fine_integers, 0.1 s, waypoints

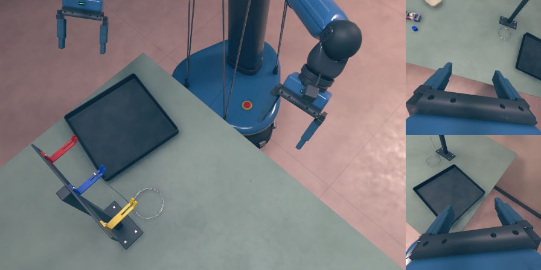R 531 -132 188, 69 25 -68, 54 -81 24, 94. L 454 426 187, 63 -8 -77, -7 -100 5, 94. Base. Camera 800 508 894, -30 -29 -91, -58 81 -6
53091,-13174,18819,-27069,-9738,-12532,9400,45419,42633,18701,28917,-702,10360,9400,0,0,0

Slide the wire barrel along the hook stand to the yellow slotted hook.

53262,-13143,18729,-27078,-9739,-12505,9400,45584,42662,18602,28922,-699,10332,9400,104,35,-1
